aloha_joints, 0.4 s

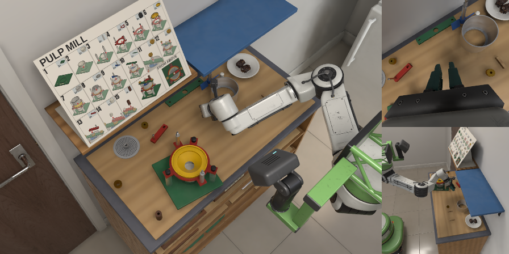R joints 47 94 -110 117 49 -76 -77, 919 -23 135, 52 -22 -82, -38 -92 0, 20. Torso joints 401. Base. Camera 341 601 1359, 39 -36 -85, -68 -74 0
[0.820, 1.646, -1.915, 2.043, 0.855, -1.319, -1.335, 0.21, 0.401, 0.000, 0.000, 0.000]

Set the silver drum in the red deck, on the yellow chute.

[0.916, 1.603, -1.971, 1.843, 0.822, -1.070, -1.594, 0.21, 0.401, 0.000, 0.000, 0.000]
